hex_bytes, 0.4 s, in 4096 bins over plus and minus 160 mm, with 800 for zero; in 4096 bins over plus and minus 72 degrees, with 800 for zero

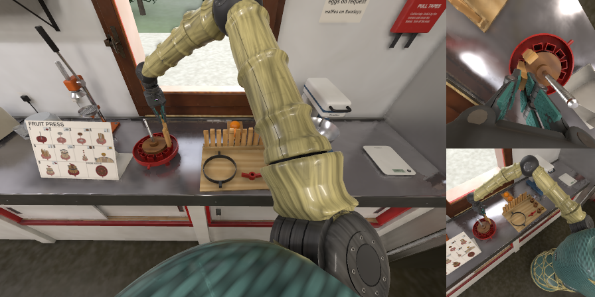R -322 515 741, 1 100 1, -87 1 -49, 11. Base. Head -40 45. Camera 751, 0 71 71, 100 0 0

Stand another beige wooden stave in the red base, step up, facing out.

8077E4809800800800FF7800800800800800
